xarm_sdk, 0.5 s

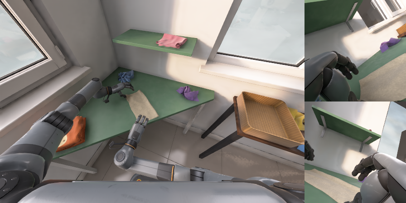R 434 81 821, 80 -11 -59, 49 -45 75, 58, tips 17 9 123, 27 84 125, 6 84 124, -16 84 121. L 693 182 820, 24 -58 -78, -46 64 -61, 59, tips 17 -8 123, 27 -84 125, 6 -83 124, -16 -84 121. Base. Head 0 50. Camera 126 0 1396, 64 0 -77, 0 -100 0
right.set_servo_cartesian([433.7, 81.1, 821.1, 128.3, -18.0, 68.3])
right.set_gripper_position(514)
right.move_thumb(17.5, 9.2, 123.3)
right.move_index(26.9, 83.8, 124.7)
right.move_middle(5.6, 83.7, 124.3)
right.move_ring(-15.9, 83.9, 120.7)
left.set_servo_cartesian([693.3, 182.3, 819.9, -141.8, -6.4, -149.5])
left.set_gripper_position(526)
left.move_thumb(16.6, -7.6, 123.3)
left.move_index(26.9, -83.9, 124.7)
left.move_middle(5.6, -83.2, 124.3)
left.move_ring(-15.9, -83.7, 121.2)
base.move(0.0, 0.0, 0.0)
head.move(0.1, 50.5)

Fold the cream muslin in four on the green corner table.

right.set_servo_cartesian([419.9, 90.6, 831.8, 128.4, -17.8, 68.3])
right.set_gripper_position(556)
right.move_thumb(16.1, 7.0, 123.4)
right.move_index(26.5, 84.4, 124.6)
right.move_middle(5.6, 83.9, 124.0)
right.move_ring(-16.3, 83.8, 120.5)
left.set_servo_cartesian([685.9, 196.3, 832.1, -141.7, -6.4, -149.6])
left.set_gripper_position(515)
left.move_thumb(16.5, -9.6, 123.3)
left.move_index(26.5, -84.1, 124.6)
left.move_middle(5.6, -83.4, 124.3)
left.move_ring(-15.9, -83.8, 121.2)
base.move(-0.2, 0.0, 0.0)
